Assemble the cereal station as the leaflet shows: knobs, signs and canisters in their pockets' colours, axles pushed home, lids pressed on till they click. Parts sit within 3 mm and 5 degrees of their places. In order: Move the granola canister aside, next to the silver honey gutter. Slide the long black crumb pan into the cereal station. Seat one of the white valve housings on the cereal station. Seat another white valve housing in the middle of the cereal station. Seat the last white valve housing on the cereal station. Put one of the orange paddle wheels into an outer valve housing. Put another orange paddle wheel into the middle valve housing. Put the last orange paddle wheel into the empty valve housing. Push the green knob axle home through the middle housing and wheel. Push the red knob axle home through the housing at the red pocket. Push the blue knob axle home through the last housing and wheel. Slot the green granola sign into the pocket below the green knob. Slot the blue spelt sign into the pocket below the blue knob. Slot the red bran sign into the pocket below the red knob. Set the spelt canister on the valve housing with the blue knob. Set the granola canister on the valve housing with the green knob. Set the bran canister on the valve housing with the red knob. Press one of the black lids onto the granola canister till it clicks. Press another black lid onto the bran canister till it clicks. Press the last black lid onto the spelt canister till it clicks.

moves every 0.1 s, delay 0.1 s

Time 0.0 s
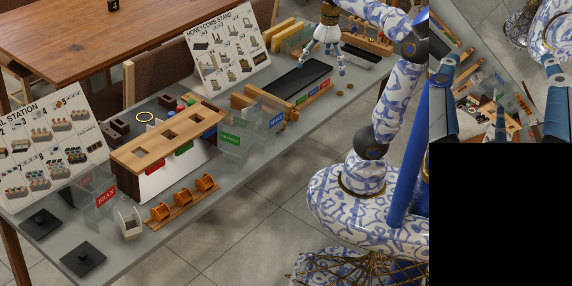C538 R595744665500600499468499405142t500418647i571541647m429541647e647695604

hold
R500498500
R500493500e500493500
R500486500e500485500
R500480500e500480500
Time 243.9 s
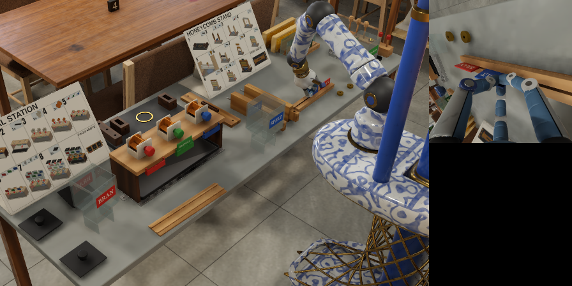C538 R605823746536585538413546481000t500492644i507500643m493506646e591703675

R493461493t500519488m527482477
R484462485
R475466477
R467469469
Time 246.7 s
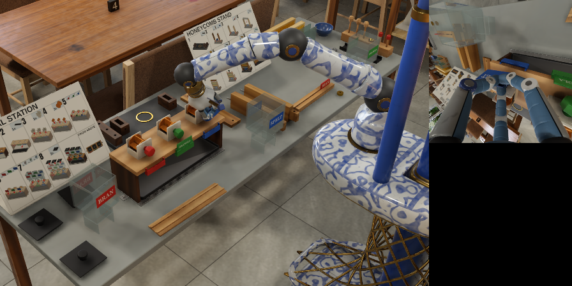C538 R500784642530584544412543479000t500492644i507500643m493506646e557703615

R497521498
R500512500
hold
hold
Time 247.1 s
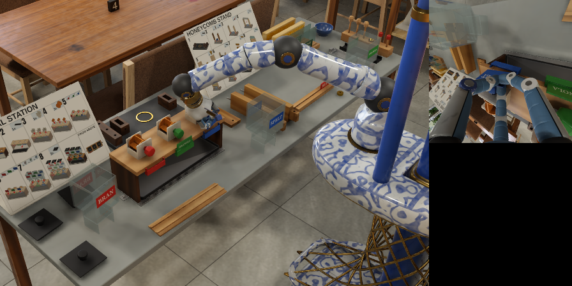C538 R499790641530584544412543479000t500492644i507500643m493506646e556706615

hold
hold
R500500500501503501500
R500500501502507502500
R500501501503509503500
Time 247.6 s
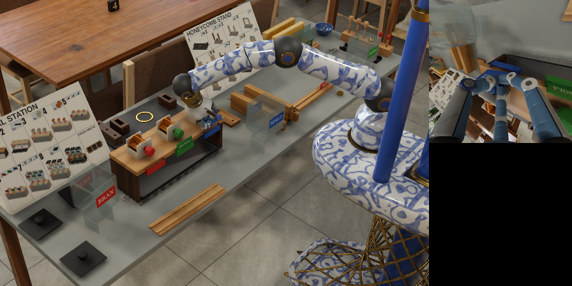C538 R499790641530584544411542482000t500492644i507500643m493506646e556707614

R500501501503509503500
R500501501503509502500
R500501501502508502500
R499500501501505502500
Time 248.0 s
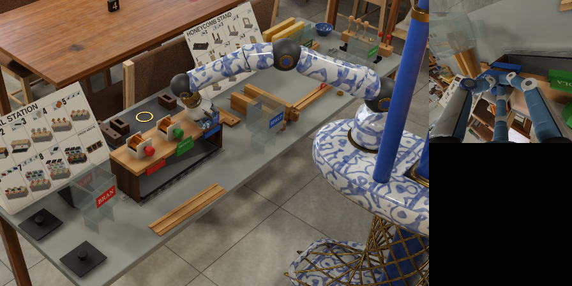C538 R499790641533584543408539496000t500492644i507500643m493506646e555709614

hold
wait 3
R501500500
hold
hold
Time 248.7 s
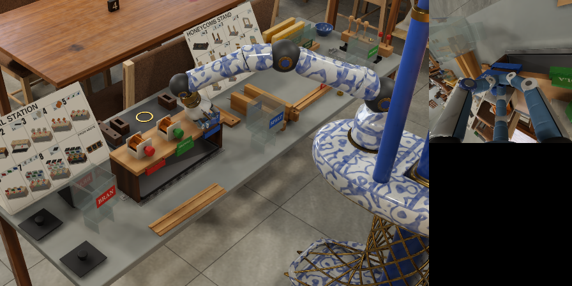C538 R499790642533584543407538498000t500492644i507500643m493506646e555709614

hold
R501500500502500500500
R501501499504500501500
R500502499506500502500
R500502499507501503500
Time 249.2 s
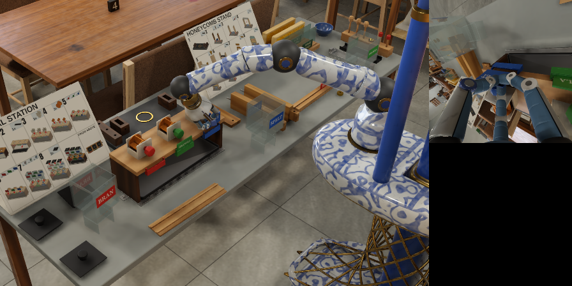C538 R499791642532582547407536500000t500492644i507500643m493506646e555709612

R501502498507501503500
R501501498507500503500
R500503499506500501500
R498504499506501498500
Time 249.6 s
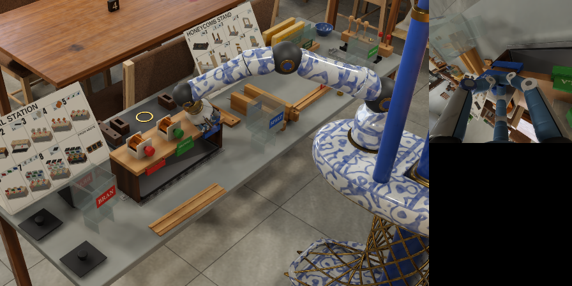C538 R499792641530578555406533505000t500492644i507500643m493506646e555709609

R497505501505501497500
R498506501502500498500
R499505501
R499504500
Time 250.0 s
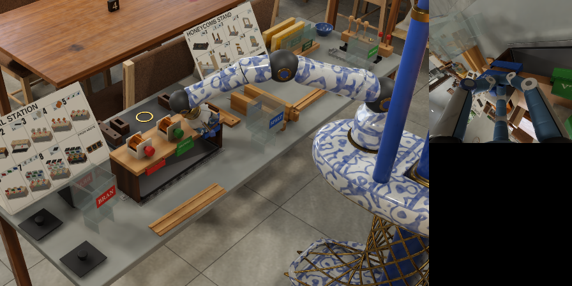C538 R498794642532575558407535507000t500492644i507500643m493506646e553714607

R498504499
R498504499
R499503500499500500500
R500503500498500500500
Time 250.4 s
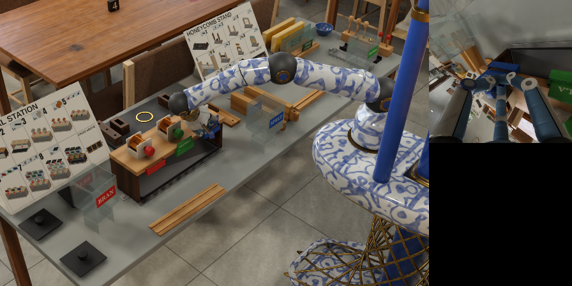C538 R498796641533575557407535506000t500492644i507500643m494506646e552716608

R500503502496500499500
R500504503493500498500
R499504504491499498500
R499504505491499498500
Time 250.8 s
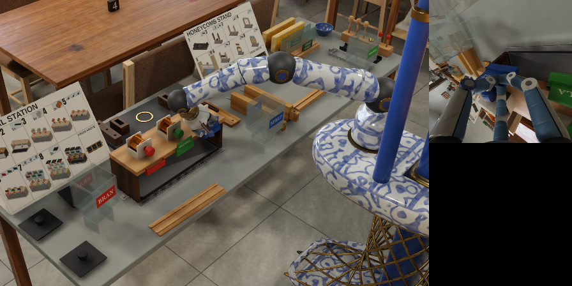C538 R497797642534579551408538503000t500492644i507500643m494506646e552717611

R500503504493500498500
hold
hold
Rt500514491i481493487m520486484
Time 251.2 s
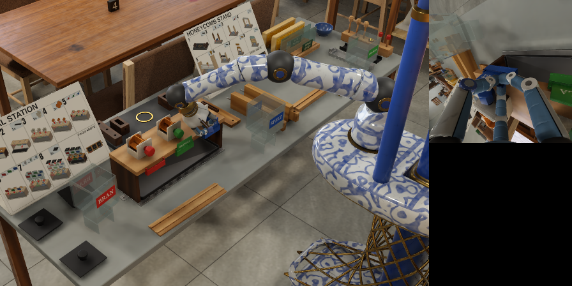C538 R497798643536582546408540500000t500492644i507499643m494506646e551718614

Rt500505498i493497497m507495496
Rt500499500i501500500m499500500
Rt500499500i501501500m499501500
Rt500499499i501501499m499501499
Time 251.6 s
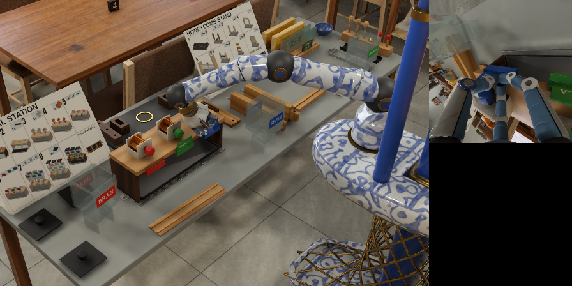C538 R497798643535582546408540500004t500489645i509500644m492506646e551718614

Rt500499499i502502499m499501499
Rt500497500i503503500m497502500
Rt500498500i503503500m497502500
Rt500499500i503503501
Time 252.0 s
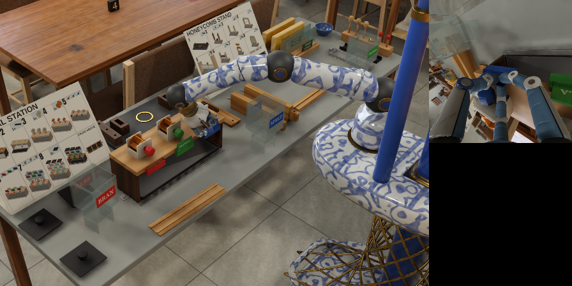C538 R497798643536582546408540500009t500487645i511501643m490508646e551718614

hold
hold
hold
Rt500495500i504505501m495502500
Rt500494501i506508502
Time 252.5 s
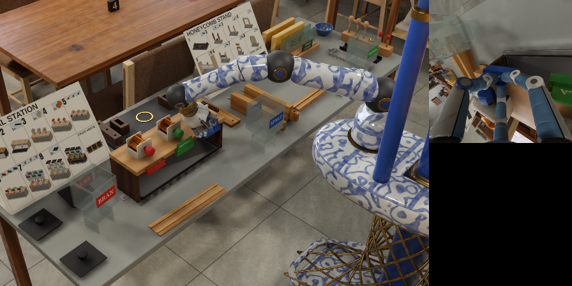C538 R497798643536582546408540500012t500487645i513503644m488509646e551718614

Rt500494502i506509503m495501501
Ri505509503
Rt500498501m497500501
Ri502506501m497500501
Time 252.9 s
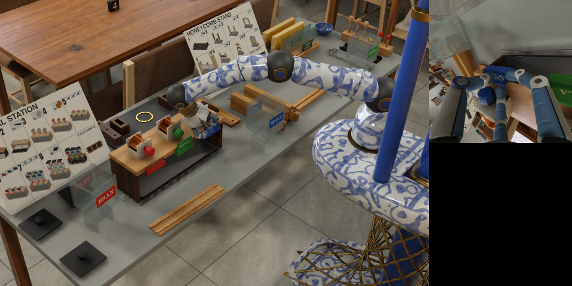C538 R497798643535582546408540500025t500480647i520510647m484510646e551718614

Ri500505501
Rm497500501
Ri499504501
R498496499t500499500i500505500m496501500
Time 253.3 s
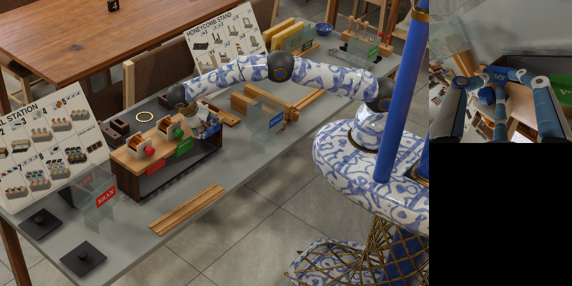C538 R497798643535582546408540500026t500480647i520511647m483510647e551718614

R494488494i499504500
R495481491t500499500m497502500
R501478492i499498500m500501500
R511478497500501499500i499496500m502500500
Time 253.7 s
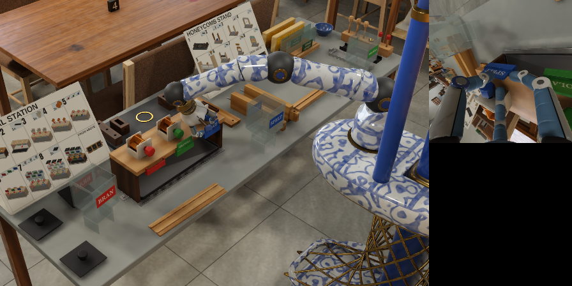C538 R496792640535582546408540500030t500479647i520515647m479511647e552716612

R525482504500502499500
R539484511501506500500i499497499
R550483517501513500500
R556483521502519498500
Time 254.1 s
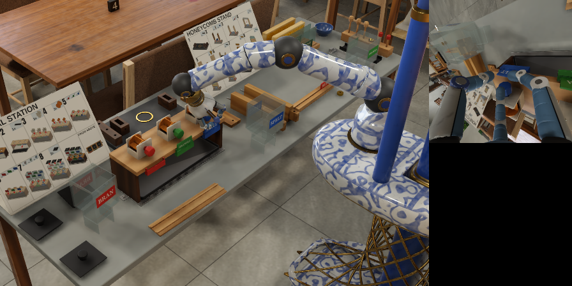C538 R508785643538581544408540506027t500479647i519511647m481511647e560698614

R558484523506523496500
R558485526510525495500
R557486528512527494500
R556488531513529495500
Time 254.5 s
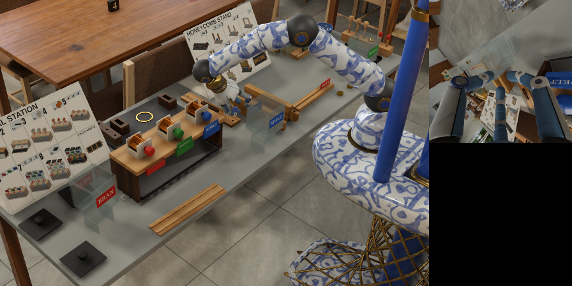C538 R533778653555575537417541539027t500479647i518511646m481511647e568688618

R556490533516531496500
R555491535518531497500
R554492538520531498500
R551494540521531500500
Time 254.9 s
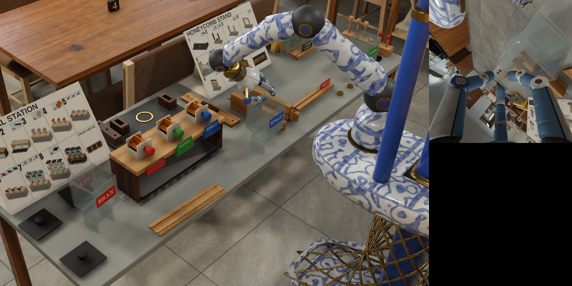C538 R556774667571565525445529578027t500479647i518511646m481511647e571684624

R550496543523531502500
R549498546525530504500
R546499547526528506500
R544501549527527507500
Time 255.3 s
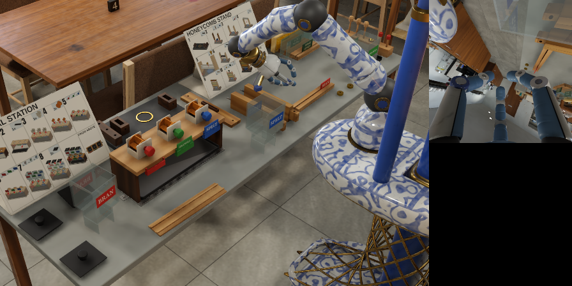C538 R577772686577562513486497599027t500479647i518511646m481511647e574684632

R541503551527526509500
R539506553528524510500
R537507555529522512500
R533509556529520513500
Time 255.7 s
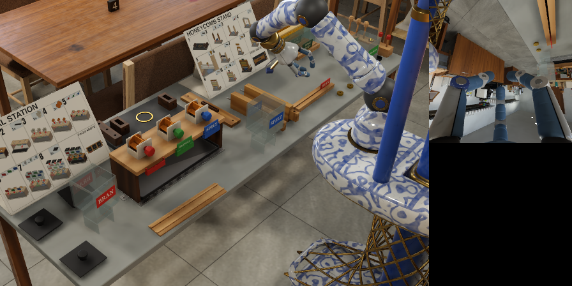C538 R593774707573568510525460588027t500479647i518511646m481511647e576686641

R530511557528517514500
R528514558528515514500
R525515559527514515500
R522520557524512516500
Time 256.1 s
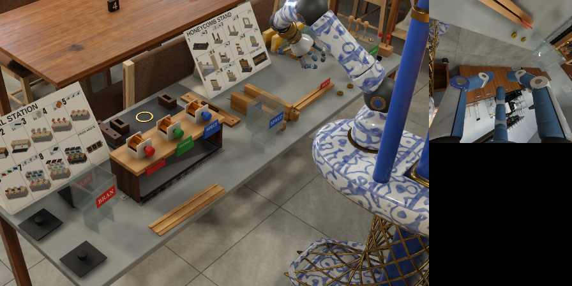C538 R605780732562576520556439557027t500479647i518511646m481511647e578690652

R519528552520510517500
R516538544517508517500
R512547533514507517500
R507549521511506515500
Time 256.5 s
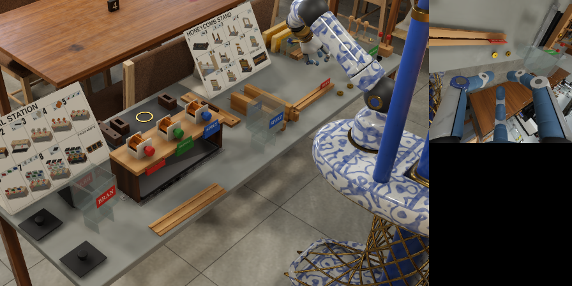C538 R612794752548582532577444530027t500479647i518511646m481511647e582699665

R504546512509504512500
R501539506506502509500
R500529502503501505500
R499520501
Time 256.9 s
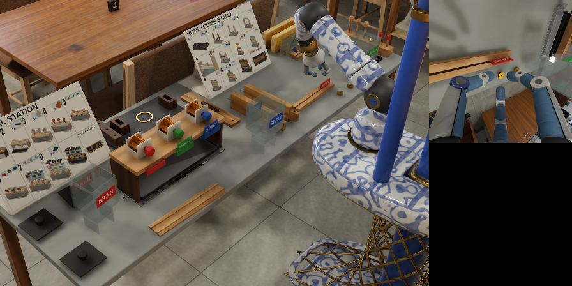C538 R614811757537585538586453519027t500479647i518511646m481511647e583707671

R499509500
hold
R500500500
hold
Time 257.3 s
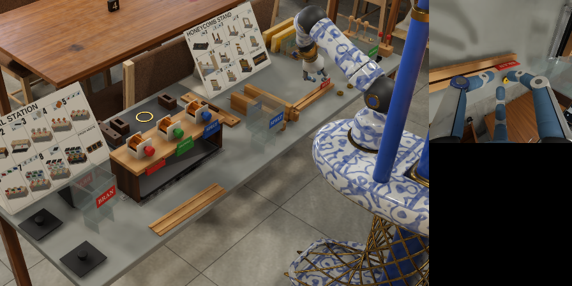C538 R613815757537585538587454519027t500479647i518511646m481511647e583708672

R502504502
R505511506500499500500
R508518510
R510521512500499500500
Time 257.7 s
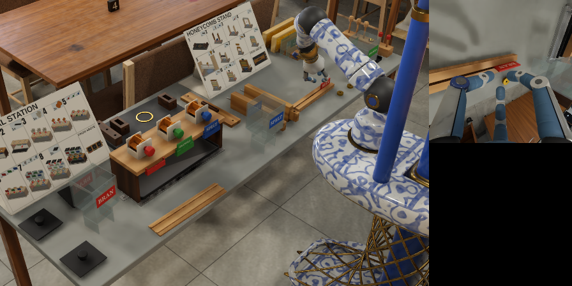C538 R615818759536585538587454520027t500479647i518511646m481511647e584712675

R510521510
R508518508
R505512506
R503506503
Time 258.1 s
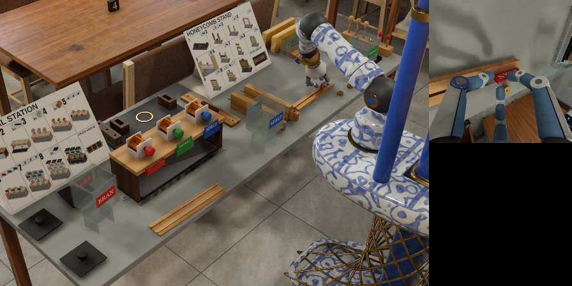C538 R619827763536585538586454520027t500479647i518511646m481511647e587719679

hold
hold
Rt500502500i499499500m502499500
Rt500505500i496498500m505497500
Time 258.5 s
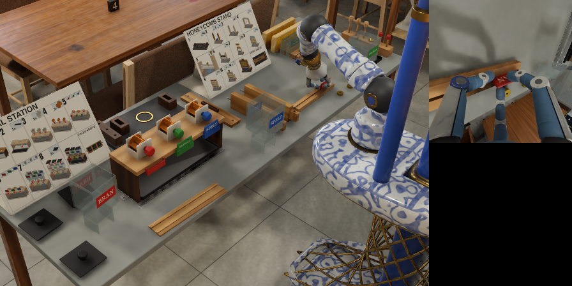C538 R619828763536585539586454520026t500479647i518511646m482511647e587719680

hold
Rt500505500i496498500m505497500
Rt500505500i496498500m505497500
Rt500505500i496498500m505497500
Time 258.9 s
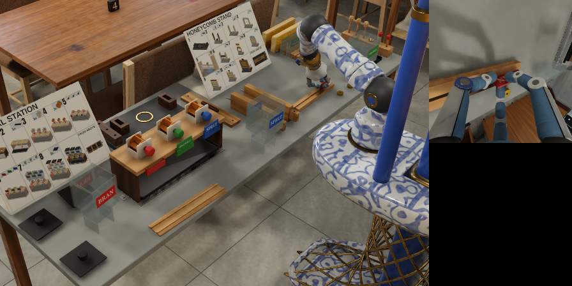C538 R619828763536585539586454520014t500485647i514508646m487507647e587719680

Rt500505500i496498500m505497500
Rt500505500i496497500m505497499
Rt500501500i496497500m501499499
Rt500499500i495497500
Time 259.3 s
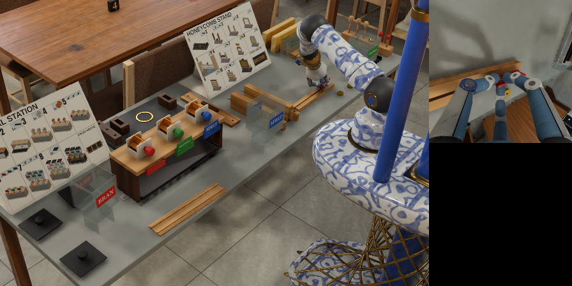C538 R619828763536585539586454520007t500490647i511506647m490506648e587719680

Ri495498500
Ri494498499
Rt500505498i494498497m506497497
Rt500514493i484492489m518490489
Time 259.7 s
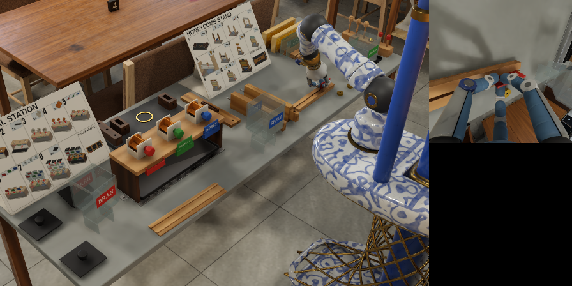C538 R619828763536585539586454520005t500489647i507503647m489506647e587719680

Rt500521487i476487479m527485480
Rt500521486i474486477m529484477
hold
hold
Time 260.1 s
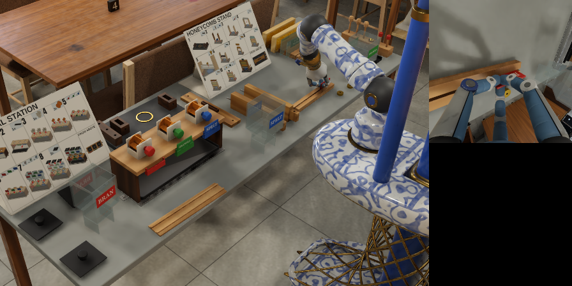C538 R619828763536585539586454520000t500493645i505502645m490505646e587719680

R500488500
R500475500
R497462497e504469490
R494453493i475487479
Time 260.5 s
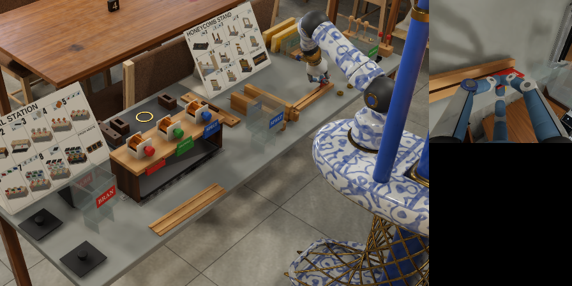C538 R618818763536585539586454520000t500493645i505502645m490505646e588712677

R485448486
R476450478
R467457470
R461465464
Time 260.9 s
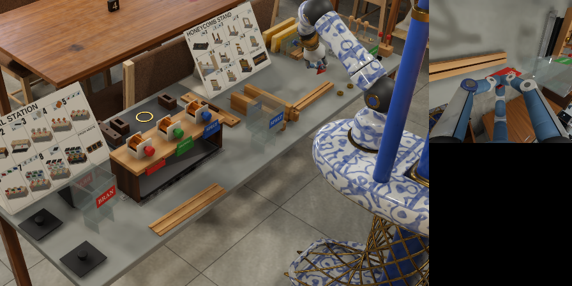C538 R609798754535585539587454520000t500493645i505502645m491505646e584696664

R457470460
R456473459
R455476459
R455477458
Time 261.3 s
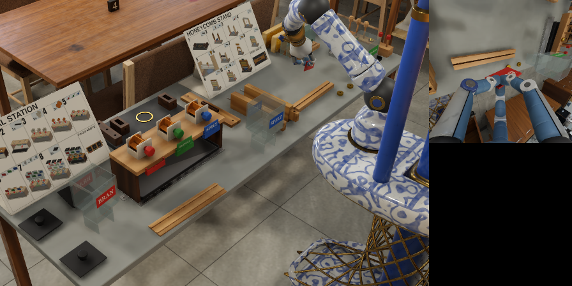C538 R591786737535585539587454521000t500493645i505502645m491505646e577687646

R455478458500499499500
R456479458500496499500
R455481457499488499500
R455483455499480500500e513479462
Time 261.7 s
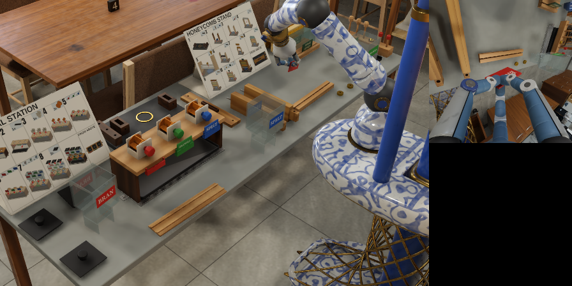C538 R572777719532585542584454528000t500493645i505502645m491505646e576680628

R456484455500475500500e519477465
R456485456500473499500
R456487456499471499500
R456489455499468500500
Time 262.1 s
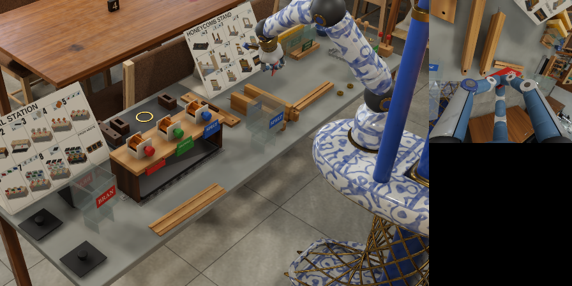C538 R553771700514584552567453558000t500493645i505502645m491505646e585671614

R457490455499466500500
R457492456500465500500
R456493455500463500500
R457494455499463500500
